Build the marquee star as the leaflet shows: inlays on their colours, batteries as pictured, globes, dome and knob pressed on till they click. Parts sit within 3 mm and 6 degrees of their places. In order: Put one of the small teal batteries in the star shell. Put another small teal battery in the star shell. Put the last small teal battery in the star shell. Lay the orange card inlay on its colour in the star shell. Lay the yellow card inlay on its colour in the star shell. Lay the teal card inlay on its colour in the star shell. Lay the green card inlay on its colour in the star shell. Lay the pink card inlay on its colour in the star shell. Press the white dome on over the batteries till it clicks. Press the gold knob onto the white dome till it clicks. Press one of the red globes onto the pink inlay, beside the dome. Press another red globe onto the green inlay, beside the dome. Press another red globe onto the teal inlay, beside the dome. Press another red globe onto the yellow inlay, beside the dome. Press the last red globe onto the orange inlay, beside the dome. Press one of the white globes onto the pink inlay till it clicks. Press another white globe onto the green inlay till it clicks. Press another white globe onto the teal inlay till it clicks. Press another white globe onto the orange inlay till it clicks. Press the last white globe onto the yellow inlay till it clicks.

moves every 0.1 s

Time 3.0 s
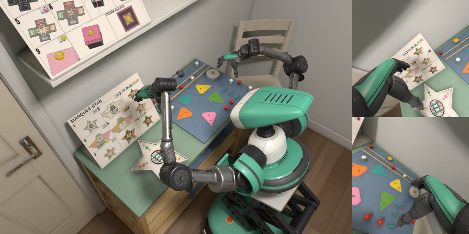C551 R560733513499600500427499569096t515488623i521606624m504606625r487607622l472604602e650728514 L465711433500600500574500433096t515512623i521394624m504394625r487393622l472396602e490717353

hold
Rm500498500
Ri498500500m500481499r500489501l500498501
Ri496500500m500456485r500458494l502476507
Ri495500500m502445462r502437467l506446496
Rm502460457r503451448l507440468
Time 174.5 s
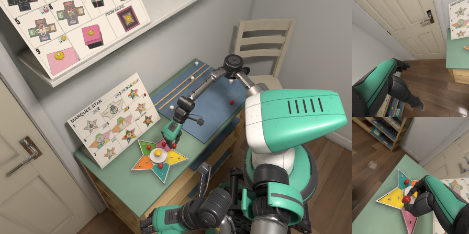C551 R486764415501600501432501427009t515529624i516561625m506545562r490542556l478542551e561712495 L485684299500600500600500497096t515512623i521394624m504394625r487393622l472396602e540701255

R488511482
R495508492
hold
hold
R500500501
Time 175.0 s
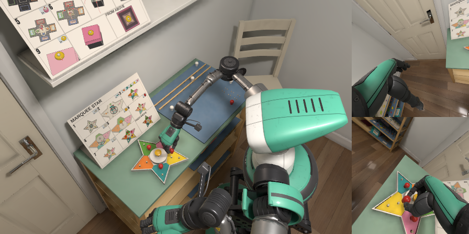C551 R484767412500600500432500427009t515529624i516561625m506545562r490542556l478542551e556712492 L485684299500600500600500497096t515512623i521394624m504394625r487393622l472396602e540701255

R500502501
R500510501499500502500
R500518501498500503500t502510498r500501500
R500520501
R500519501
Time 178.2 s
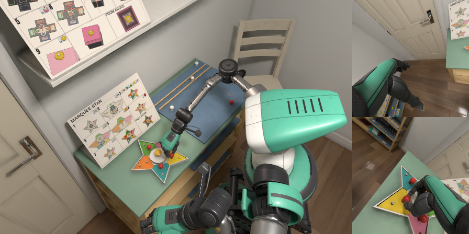C551 R484779412497600499432497427007t517530624i516560625m507545563r490543556l478542551e556717493 L485684299500600500600500497096t515512623i521394624m504394625r487393622l472396602e539701255

R500501500t500509498i501491498
Rt500499500i499500500
Rt500499500i499501500
R500500500t500499499i500502499
R500499500t500499499i500502499
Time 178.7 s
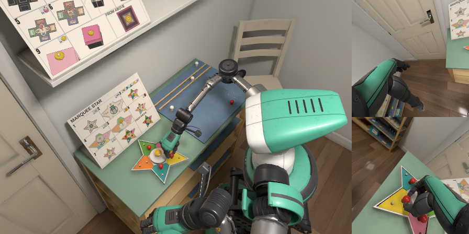C551 R484779412497600499432497427011t517528624i516562626m507545563r490543556l478542551e556717492 L485684299500600500600500497096t515512623i521394624m504394625r487393622l472396602e539701255

R500493500t500495500i500506500m500499502r500499502l500499501
R501487501t499491501i499510501m500498504r500497503
R503480505t499493501i499509500m500500506r500498506l501498505
R507476510m500500506r500499504l501499503
R513481521t499499500m500500506r500500503l501499505
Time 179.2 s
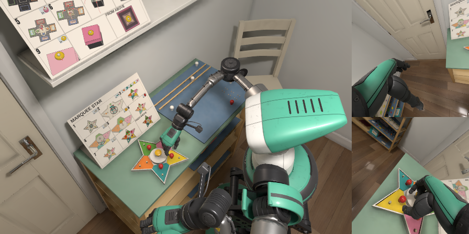C551 R484772413497600499432497427023t516520624i515573625m507544568r490540560l478540554e559715494 L485684299500600500600500497096t515512623i521394624m504394625r487393622l472396602e539701255

R520491531r500500502l500499504
R526497539m500500503r500500502l500499504
R529499543r500500502l500500502
R531500544501500499500r500500502
R532501543r500500502
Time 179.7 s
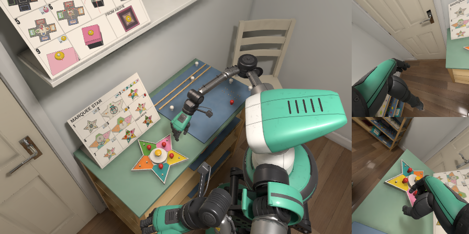C551 R497768432497600499432497427024t515519624i515574625m507543574r490540564l478539559e584716502 L485684299500600500600500497096t515512623i521394624m504394625r487393622l472396602e539701255

R533500542
R534500541
R535500540
R535500540500500498500e550504490
R536500540e546506486
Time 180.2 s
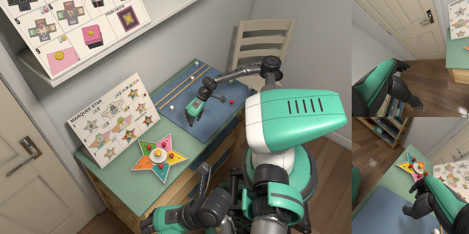C551 R515768454497600499432498427024t515519624i515574625m507543574r490540566l478539559e613718499 L485684299500600500600500497096t515512623i521394624m504394625r487393622l472396602e539701255

R537500539e545509483
R538500538
R539501537
R540501537
R539500536501500498500
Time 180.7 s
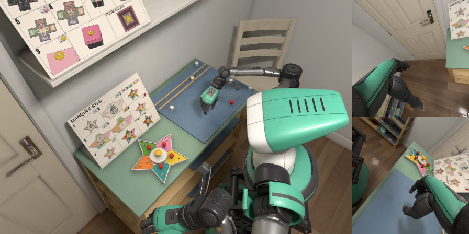C551 R536768474498600499432498427024t515519624i515574625m507543574r490540566l478539559e635722488 L485684299500600500600500497096t515512623i521394624m504394625r487393622l472396602e540701255

R540500535
R542500534e523504478
R544500534e521506478
R543501533e516506481
R540505530
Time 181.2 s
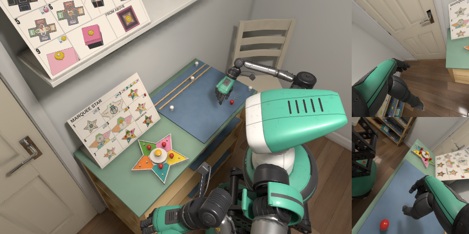C551 R560768493499600500431499427024t515519624i515574625m507543574r490540566l478539559e648724476 L485684299500600500600500497096t515512623i521394624m504394625r487393622l472396602e540701255

R537511526
R528514519
R517513511
R508508505
R502503502501500499500
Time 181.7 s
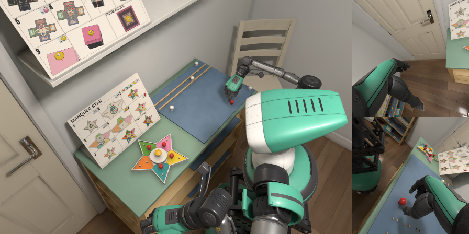C551 R573774501499600499432499427024t515519624i515574625m507543574r490540566l478539559e652725471 L485684299500600500600500497096t515512623i521394624m504394625r487393622l472396602e540701255

hold
hold
R500507500t500503500i500498500
R500514500t500505500i500496500
R500514500
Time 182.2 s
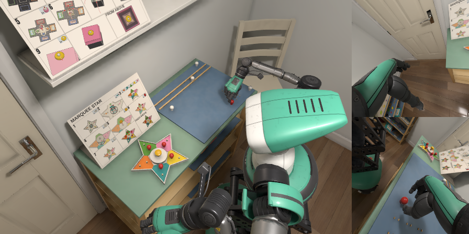C551 R573777502500600500432500427021t515522624i515572625m507543574r490540566l478539559e652725471 L485684299500600500600500497096t515512623i521394624m504394625r487393622l472396602e540701255

R500510500t500504500i500496500
R500506499500499500500t500503500i500496500
R500503499t500503500i500496500
Rt500504500i500496500
Rt500504500i500496500
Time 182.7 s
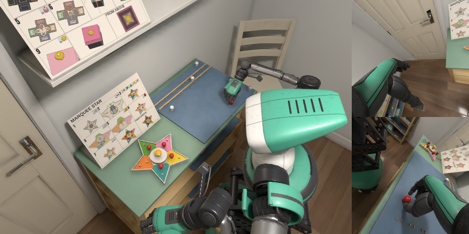C551 R573781502500600500432500426013t515527624i515567625m507543574r490540566l478539559e651725472 L485684299500600500600500497096t515512623i521394624m504394625r487393622l472396602e540701255

Rt500504500i500496500
Rt499504500i500496500
Rt500501500i500498500
Rt501506498i501494498m500500498r500500499l501500499
R500499500t501510497i501490497m500500497r500500497l501500497
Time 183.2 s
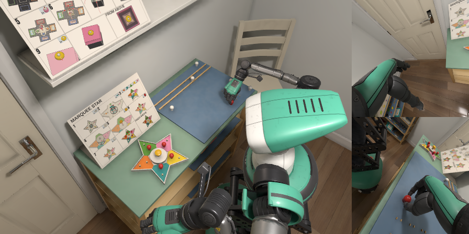C551 R573781502500600500432500427010t515529625i515564626m507543574r490540566l478539559e651725471 L485684299500600500600500497096t515512623i521394624m504394625r487393622l472396602e540701255

R498495500t501511497m500500497
R496488499500501500500t501511497i502490497m500500497r500500497l501500497
R488476495500503500500m500500497r500500497
R479468491500505500500m500500497l500500498e494499507
R468466486500506500500i501490497m500500497r500500497l500500498
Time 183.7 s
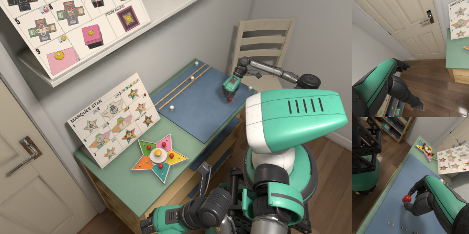C551 R568771500500600500429500429008t515531624i516563625m507544569r490540561l479539555e650724473 L485684299500600500600500497096t515512623i521394624m504394625r487393622l472396602e540701255

R459469482500508500500
R455479479500509500500m500500497r500501497l500501498
R455489477499510500500
R456496476499510501500t502511497m500500497l500501498
R457500476500510501500e479497519
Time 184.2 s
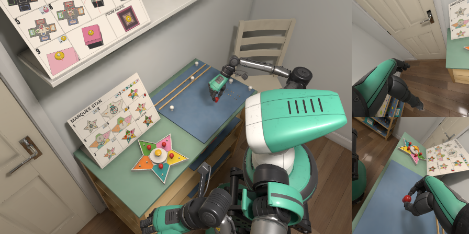C551 R545762489501600500419500442008t515531624i515563625m507544565r490540557l479540552e642720483 L485684299500600500600500497096t515512623i521394624m504394625r487393622l472396602e539701255

R457501475500510501500m500501498r499501499l500501499
R458500475500510501500
R459501474500510501500
R459501472501510501500r500502499
R459500471501510501500
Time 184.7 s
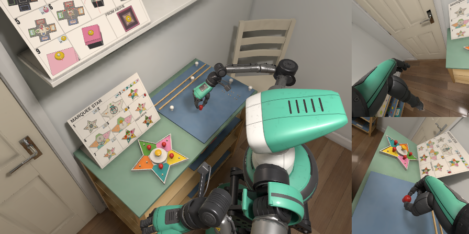C551 R524762477501600500410500456008t515531624i515563625m507545563r490541556l478541551e626717494 L485684299500600500600500497096t515512623i521394624m504394625r487393622l472396602e540701255

R460500471500509501500
R461501471500509501500
R462501470500510501500
R463501469501510501500
R463500468501510501500
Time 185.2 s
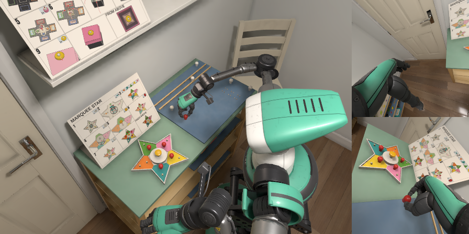C551 R501762459500600500403500474008t515531624i515563625m507545563r490543556l478541551e601716502 L485684299500600500600500497096t515512623i521394624m504394625r487393622l472396602e540701255

R463500467500510501500
R464501467500510500500e443499496
R465501466501510500500e445497493
R466500465501510501500e446497488
R467500464501510501500
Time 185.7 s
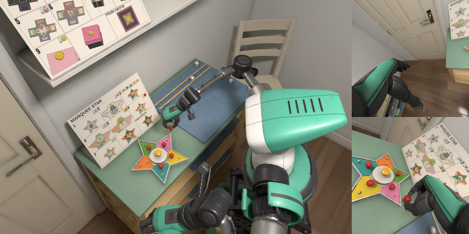C551 R484762442500600500401500490008t515531624i515563625m507545563r490543556l478541551e571716499 L485684299500600500600500497096t515512623i521394624m504394625r487393622l472396602e540701255

R467500463501510501500
R468500462500510500500
R469501461500510500500
R470501460500509501500e455497466
R471501460501509501500e459496463
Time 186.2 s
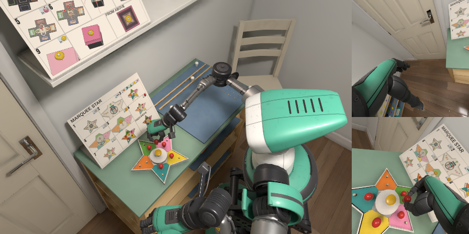C551 R465762420500600500400500510008t515531624i515563625m507545563r490543556l478541551e544715484 L485684299500600500600500497096t515512623i521394624m504394625r487393622l472396602e539701255

R474503463501509501500e464499462
R478506467500508501500e471502465
R485511477500505501500e481504475
R490511487500503500500
R496507494
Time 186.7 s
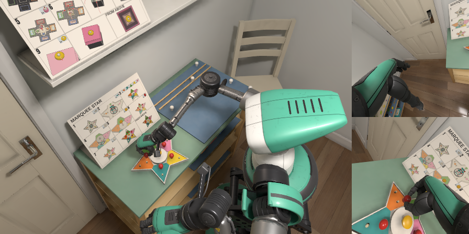C551 R454766405500600500402500522008t515531624i515563625m507545563r490543556l478541551e531716468 L485684299500600500600500497096t515512623i521394624m504394625r487393622l472396602e539701255

hold
R500500501500500501500
R500499501
R500501501
R500509501
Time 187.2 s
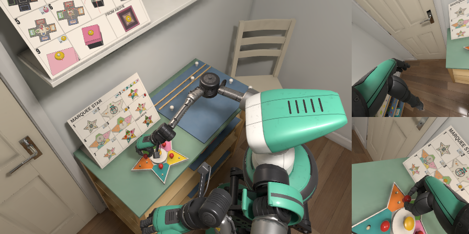C551 R454767405499600500402499522008t515531624i515563625m507545563r490543556l478541551e530717468 L485684299500600500600500497096t515512623i521394624m504394625r487393622l472396602e540701255

R500518502501500501500
R500521502
R500519501
R500514500
R501511500
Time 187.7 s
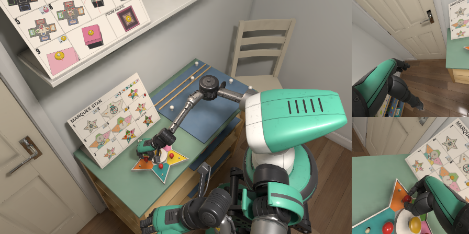C551 R454776405499600501402499522008t515531624i515563625m507545563r490543556l478541551e530721468 L485684299500600500600500497096t515512623i521394624m504394625r487393622l472396602e540701255

R500508500
R500505500
hold
R500501500
hold
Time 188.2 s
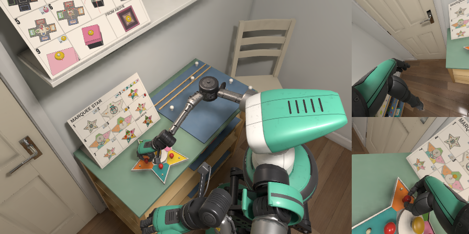C551 R454779405499600501402498522008t515531624i515563625m507545563r490543556l478541551e530722468 L485684299500600500600500497096t515512623i521394624m504394625r487393622l472396602e540701255

hold
R500501500t502514496i502487496
R500502500t503524491i504477491m500500501r500500501l500500501
R500503500t505532486i506470486
hold
R500504501r500500499l500500499
R500507501t504531486m500500499
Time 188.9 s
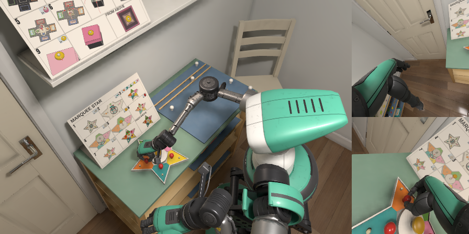C551 R454779405498600501402498522007t516532624i515562625m507545563r490543557l478542552e530723468 L485684299500600500600500497096t515512623i521394624m504394625r487393622l472396602e540701255

R500510500i506470486
R500513500e499502498
R500514501
R500512501
R500507501
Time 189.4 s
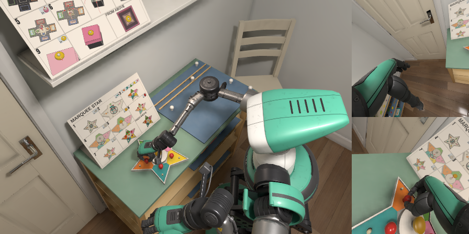C551 R454779405497600501402497522007t515532623i515562625m507545563r490543556l478542551e530722468 L486684299500600500600500497096t515512623i521394624m504394625r487393622l472396602e540701255

R500501501
R500498501
R500497500
R500497500
hold
R500497500
hold
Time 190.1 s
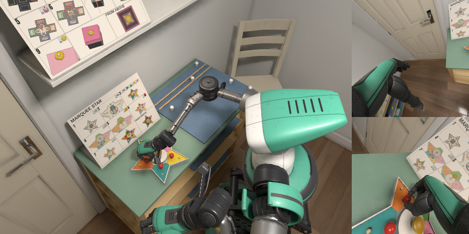C551 R454779405499600501402498522007t516532624i515562625m507545563r490543556l478542551e530722468 L485684299500600500600500497096t515512623i521394624m504394625r487393622l472396602e540701255

Rt502524491i504477491
R500500500t500509498i501492498
R500501500t500499500i500501500
Rt500499500i500501500
Rt500499500i500502500
Rt500498500i500502500
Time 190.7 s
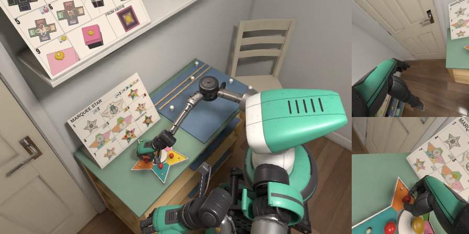C551 R454779405498600501402498522011t515529624i515565625m507545563r490543556l478542551e530722468 L485684299500600500600500497096t515512623i521394624m504394625r487393622l472396602e540701255

R500499500t500494500i500505500m500500502r500499502l500499501
R500493500t500491500i500508500m500499506r500497503
R501487501r500498506l501498505
R504479505m499500506r500499504l501499504
R508475510m499500506r500500503
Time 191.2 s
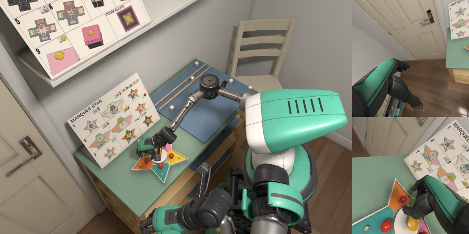C551 R455772407498600501402498522023t515520624i515573625m506544570r490540561l478539555e531720469 L485684299500600500600500497096t515512623i521394624m504394625r487393622l472396602e540701255

R515481520r500500502l501500502e514489520
R521491531r500500502e522492529
R525497540m500500501r500500502l500500502e530497534
R527500545m500500501r500500502l500500502e537500536
R526499547499500499500r500500502e541499534
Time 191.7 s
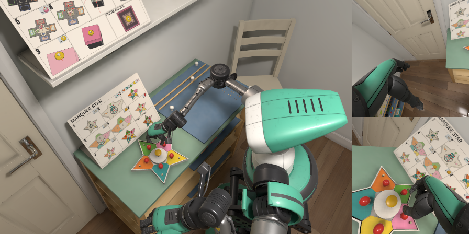C551 R465768423498600501402498522024t515520624i515574625m506543574r490540564l478539558e544717484 L485684299500600500600500497096t515512623i521394624m504394625r487393622l472396602e540701255

R525500548r500500502l500500502e543500531
R522500548e544500527
R520500549e543500522
R517500549e543499518
R516500550l501500500
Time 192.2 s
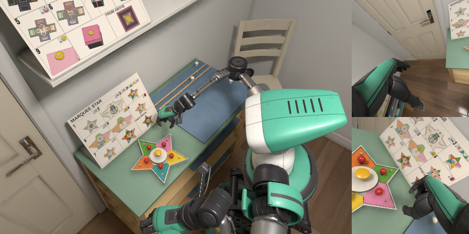C551 R478768452499600500402499522024t515520624i515574625m506543574r490540566l478539560e568717498 L485684299500600500600500497096t515512623i521394624m504394625r487393622l472396602e539701255

R514499551
R512500552
R509500552
R507500552
R506504550
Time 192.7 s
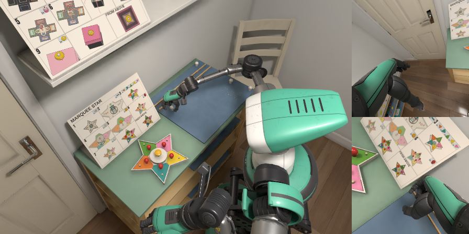C551 R483769479499600500402499522024t515520624i515574625m506543574r490540566l479539560e587717502 L485684299500600500600500497096t515512623i521394624m504394625r487393622l472396602e540701255

R504510544
R502513532
R501513520
R500508510500501500500
R500503503
